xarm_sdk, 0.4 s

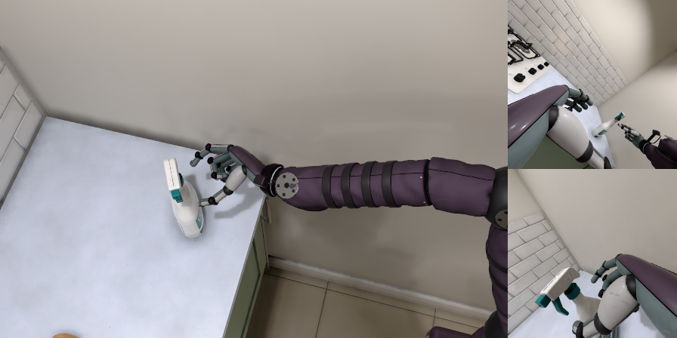R 722 -334 210, 79 42 -44, 48 -88 3, 50, tips 15 -3 140, 15 87 140, 7 35 80, -9 32 70, -22 32 63. L 459 71 245, 24 -97 -3, -97 -24 0, 114, tips 15 24 137, 21 -109 141, 4 -109 141, -13 -110 136, -28 -111 118. Camera 415 109 1314, 17 -41 -90, -96 -27 -6
right.set_servo_cartesian([721.9, -334.1, 210.4, 175.5, -63.8, 32.9])
right.set_gripper_position(369)
right.move_thumb(15.4, -3.4, 139.6)
right.move_index(15.2, 87.1, 140.3)
right.move_middle(6.6, 35.0, 79.7)
right.move_ring(-9.1, 32.5, 70.4)
right.move_little(-22.2, 31.8, 63.1)
left.set_servo_cartesian([459.2, 71.1, 244.7, -174.2, -88.1, -81.7])
left.set_gripper_position(850)
left.move_thumb(15.0, 24.4, 137.4)
left.move_index(21.1, -109.3, 140.6)
left.move_middle(4.0, -109.3, 140.5)
left.move_ring(-12.6, -110.0, 135.9)
left.move_little(-28.0, -111.1, 118.1)

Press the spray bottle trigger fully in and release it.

right.set_servo_cartesian([753.4, -316.2, 209.7, 175.4, -63.8, 32.9])
right.set_gripper_position(371)
right.move_thumb(15.3, -3.7, 139.6)
right.move_index(15.3, 87.4, 140.3)
right.move_middle(6.6, 35.0, 79.1)
right.move_ring(-9.1, 32.5, 70.5)
right.move_little(-22.2, 31.8, 63.2)
left.set_servo_cartesian([458.9, 71.1, 244.7, -171.5, -88.1, -84.4])
